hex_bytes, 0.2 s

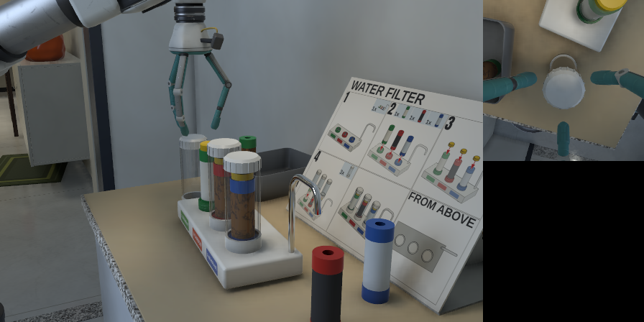R -100 234 1032, 0 100 -1, -98 -1 -22, 71, tips 0 -42 200, 37 21 200, -37 21 199. Base. Camera 409, 0 29 96, 100 1 0

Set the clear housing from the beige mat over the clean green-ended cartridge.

7EF809829800800800964800800800800800800800800800800800800
